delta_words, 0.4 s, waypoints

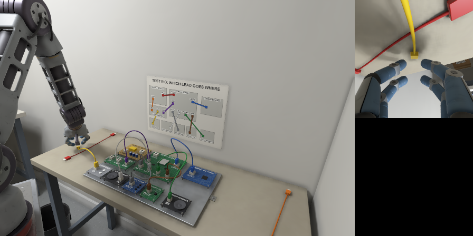R -499 484 921, -29 79 54, -88 0 -47, 26, tips 19 -21 147, 18 21 147, -18 21 147, -18 -21 147. Base. Camera 531, 1 35 94, 100 -3 0

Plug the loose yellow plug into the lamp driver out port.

R left 1 down 22 away 1 cw 2i500500500m500499500r500500500 B500500500
